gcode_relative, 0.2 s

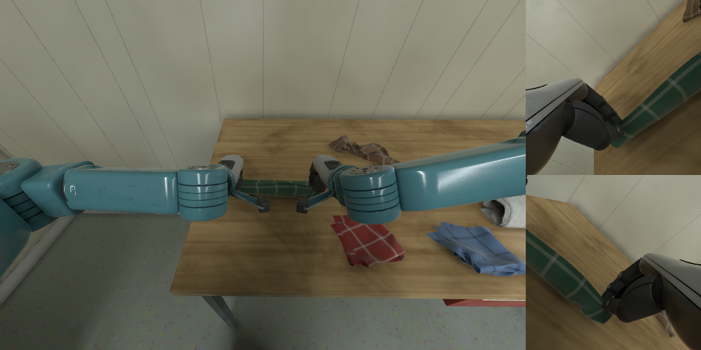R 532 -135 866, 28 0 -96, 96 -1 28, 0, tips 16 45 122, 22 55 125, 5 54 124. L 535 65 865, 27 -1 -96, -96 1 -27, 0, tips 15 -44 121, 18 -58 124, 4 -55 123. Base. Head 0 45. Camera 210 0 1229, 71 0 -71, 0 -100 0

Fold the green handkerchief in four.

T1 G91 G1 X-9.6 Y-0.2 Z-11.0 A0.1 B0.5 C0.0 S0.0
T2 G91 G1 X-9.7 Y-0.6 Z-10.2 A0.0 B0.3 C0.0 S0.0
